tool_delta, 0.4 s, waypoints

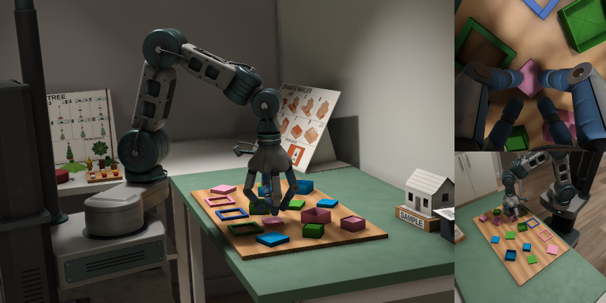R 86 474 1518, 0 100 0, 99 0 17, 35, tips 0 -27 157, 26 0 157, 0 27 157, -27 0 158. Base. Camera 535, -1 21 98, 100 6 0

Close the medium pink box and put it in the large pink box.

R501500522500500500499t500500500i500500500m500499500r500500500 B500500500
